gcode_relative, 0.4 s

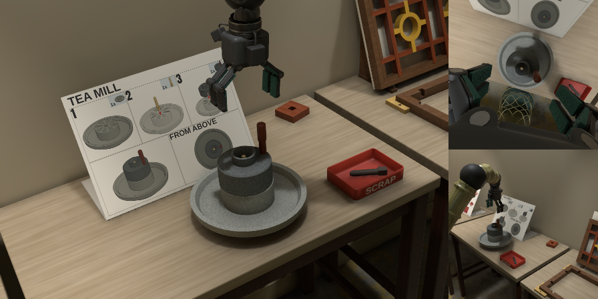R 767 -110 282, 2 8 -100, -20 -98 -8, 112. Camera -40 592 858, 66 -52 -54, -66 -74 -9

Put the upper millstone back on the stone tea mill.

M2
